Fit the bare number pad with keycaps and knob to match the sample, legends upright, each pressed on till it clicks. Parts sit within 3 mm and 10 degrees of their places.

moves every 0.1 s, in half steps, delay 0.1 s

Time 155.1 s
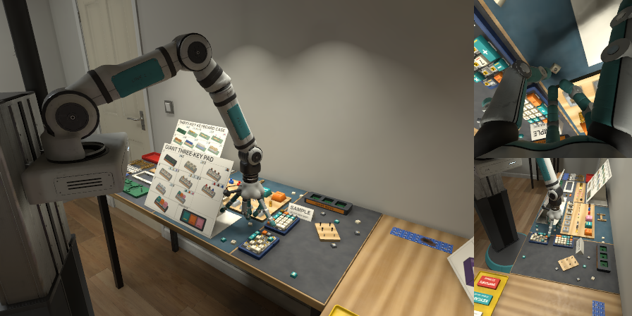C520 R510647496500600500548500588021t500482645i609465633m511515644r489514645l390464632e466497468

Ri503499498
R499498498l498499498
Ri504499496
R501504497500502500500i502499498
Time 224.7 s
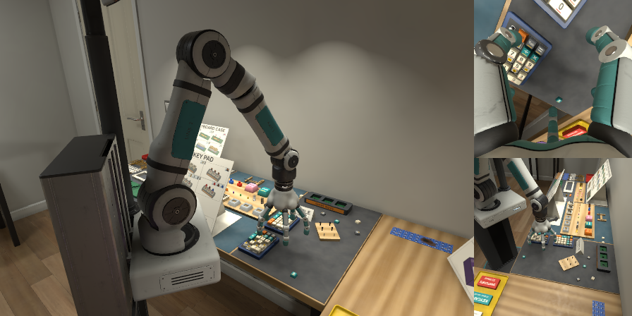C520 R538637462500600501566501425137t500425647i573476647m546563647r455562647l426476647e482498423

R574502516500434500500t500504500i490504500m494491500r507491500l511504500
R581500516500428500500t500504500i489503500m494491500r507491500l511504500
R581500516499426498500t500506500i489503500m494491500r507491500l511504500
R580500519501426497500t500507500i489503500m493491500r507491500l511503500
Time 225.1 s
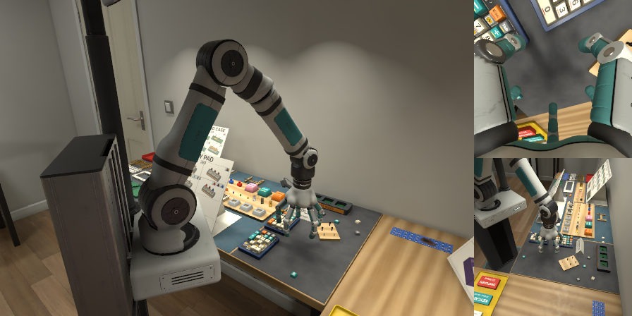C520 R555638466499600500595501468116t500431647i561480647m538552647r463551647l439480647e493504428

R580500519502428499500t500508500i489504500m493491500r507491500l511503500
R582500518502428499500t500508500i489504500m493491500r507490500l511504500
R582500518502426499500t500508500i489504500m493491500r507490500l511504500
R580500519501426497500t500508500i489504500m493491500r507490500l511504500
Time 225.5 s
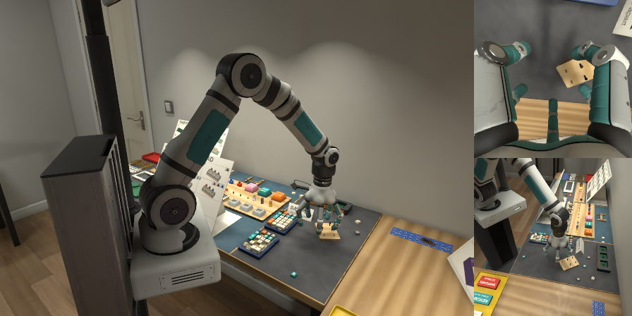C520 R573638470499600500597501522092t500440647i549484647m531542647r471541647l451484647e504512432

R580500519501426497500t500509500i488504500m493490500r507490500l512504500
R582500518499426498500t500510500i488504500m493490500r507490500l512504500
R582500518499426498500t500511500i489503500m493490500r504494500l511503500
R580502519502426499500t500511500i495502500m496495500r503495500l505501500
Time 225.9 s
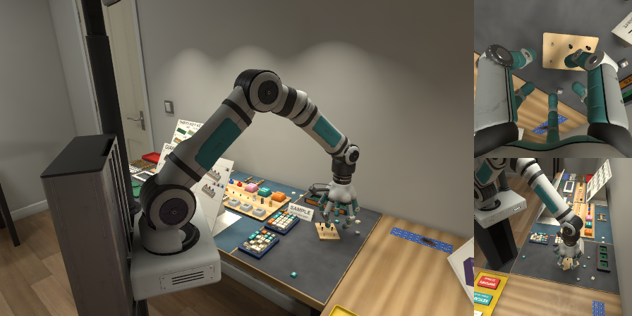C520 R592639475499600500571501571066t500452647i536489647m523531647r478530647l464489647e515522435

R576504516502430499500t500511500i496501500m497495500r502497500l504501500
R571508515502436499500t500511500
R557516513501448497500t500506498i489503496m493490496r507491496l511504496
R540526508501462497500t500501500i499500500m499499500r501499500l501501500
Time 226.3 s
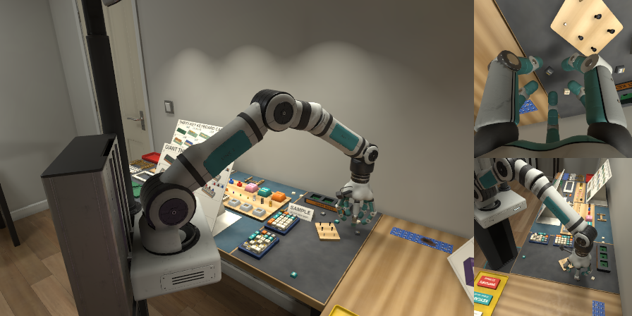C520 R607641479499600500530500595050t500465647i531490646m519526647r481526646l469490646e524535438

R523532506501476497500t500502500m500501500
R512534501502488499500t500507499i494502498m496495498r504495498l506502498
R504524500t500500501i502500500m501502500r499502500l498499500
Rt500501500
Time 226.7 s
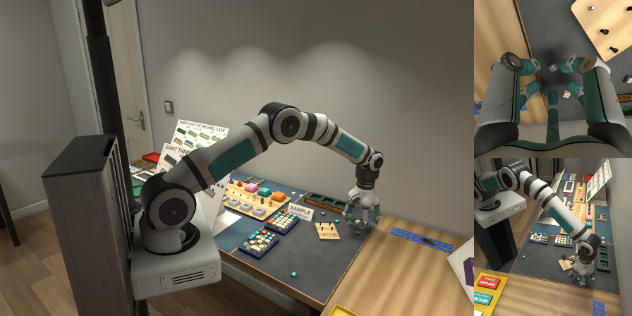C520 R611648480499600501519500598041t500468646i526491645m516522645r484522645l474492645e527542439

R499498498499500498500l495498502
Ri503499501
Rr499501501
Rl501500500
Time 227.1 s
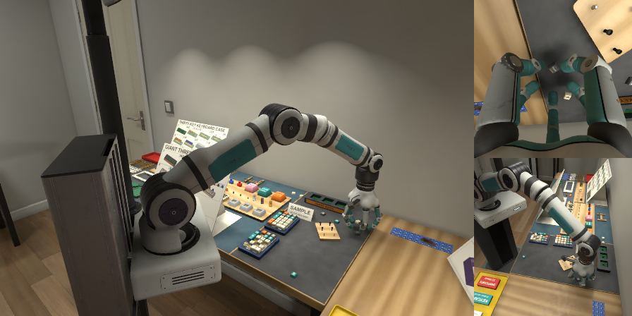C520 R611648480500600500519500598049t500467646i531490646m519526646r481526646l469490647e527542440

R494506497t500504500i497501500m498497500r502497500l505501499
R488518495t500507500i493502500m496494500r504494500l508503500
R491526496t500510500i490503500m494492500r506492500l510503500
R496524497t500511500i489503500m493491500r507491500l511504500
R499518498t500512500i489503500m493491500r507490500l512504500
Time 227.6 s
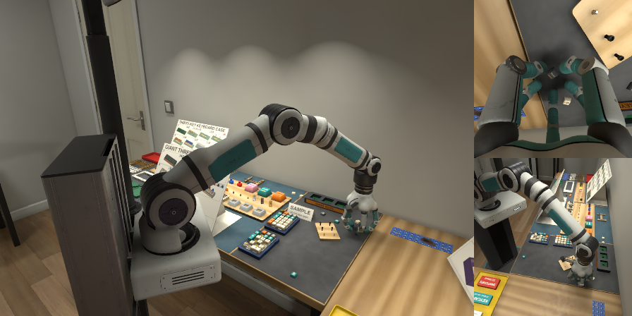C520 R609653480500600500519500598035t500475646i524492647m515520646r485521647l476492647e528543440

R499510498t500509500i491503500m495493500l508503500
Rt500501499i498501499m499498499r501498499l503501499
Rt500501500i497501499m499498499r502498499l503501499
Rt500501500m499498499r501498499
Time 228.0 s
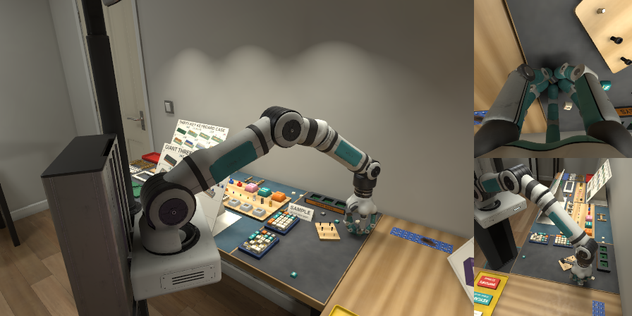C520 R609655480500600500519500598017t500484646i516495646m510513646r490513646l485495646e528544440

Rt500502500
hold
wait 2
R498496496
hold
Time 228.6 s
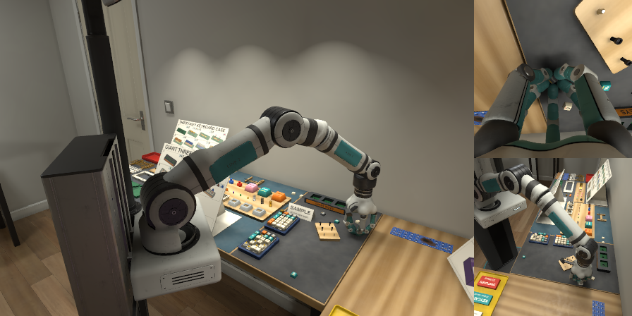C520 R609655480500600500519500598014t500485646i515495646m509512646r491512646l487496646e528544440

R499492498
R499484498
R499474498
R498464496
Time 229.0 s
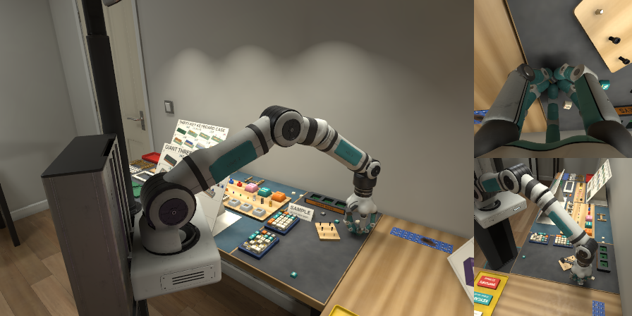C520 R609653480500600500519500598014t500485646i515495646m509512646r491512646l486496646e527542440

R498460496
R499472498
hold
hold
